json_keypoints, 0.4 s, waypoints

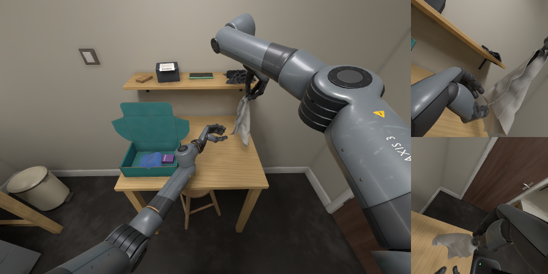R 702 -177 1167, 5 17 -98, -24 -95 -18, 0, tips 15 40 124, 24 51 125, 6 52 125, -13 48 121. L 693 -86 968, 22 -95 -21, -96 -18 -21, 27, tips 17 -25 124, 26 -69 125, 6 -69 125, -15 -69 121. Base. Head 0 42. Camera 134 0 1450, 74 0 -67, 0 -100 0
{"right": {"points": [696.5, -197.1, 1285.2, 704.4, -167.0, 1168.8, 699.6, -186.1, 1165.3], "thumb": [15.0, 40.3, 123.7], "index": [23.8, 50.9, 125.1], "middle": [5.6, 51.6, 125.0], "ring": [-12.6, 48.0, 121.0]}, "left": {"points": [667.1, 28.6, 992.9, 670.7, -90.0, 963.3, 716.1, -81.6, 972.9], "thumb": [16.6, -25.0, 123.5], "index": [25.5, -68.8, 124.7], "middle": [5.6, -68.5, 124.7], "ring": [-14.5, -68.8, 121.1]}, "base": [0.0, 0.0, 0.000], "head": [0.000, 0.733]}

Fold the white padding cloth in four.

{"right": {"points": [696.5, -197.7, 1284.6, 704.3, -167.6, 1168.3, 699.5, -186.7, 1164.7], "thumb": [21.2, 69.9, 109.5], "index": [21.8, 31.4, 115.9], "middle": [5.6, 41.9, 119.9], "ring": [-13.2, 48.6, 121.0]}, "left": {"points": [668.7, 21.3, 991.3, 672.9, -97.2, 961.6, 718.0, -88.7, 971.2], "thumb": [16.8, -25.4, 123.6], "index": [25.6, -68.8, 125.2], "middle": [5.6, -69.1, 124.3], "ring": [-14.7, -68.8, 121.1]}, "base": [-0.1, 0.0, 0.000], "head": [-0.002, 0.733]}
